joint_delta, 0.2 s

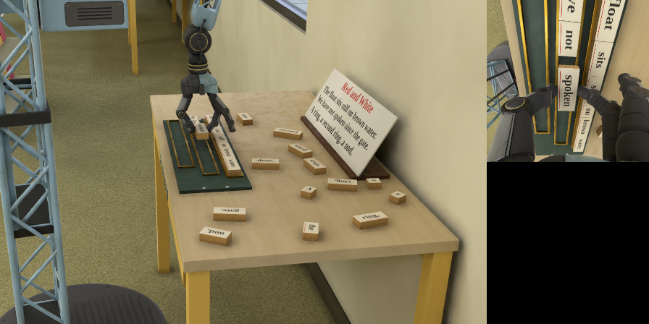R joints -14 65 8 130 28 -18 -1, 440 153 70, 4 -1 -100, 99 -14 4, 31, tips 0 -29 175, 30 98 175, 0 25 178, -30 94 176. Torso joints 785. Base. Camera -131 -1735 754, 33 87 -38, 94 -35 2

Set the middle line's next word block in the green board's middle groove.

R494500504499510500507485t500507498i500500500m500488496r500500500 B500500500
